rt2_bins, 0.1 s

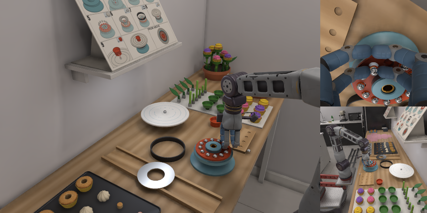R 625 -171 61, 0 1 -100, -46 89 1, 0, tips 19 -9 128, 18 5 127, -18 14 131, -18 -13 131. Camera 412 624 652, 48 -74 -47, -84 -54 -2

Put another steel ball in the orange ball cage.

0 128 127 127 128 128 128 255 128 127 129 128 129 129 128 129 129 128 127 128
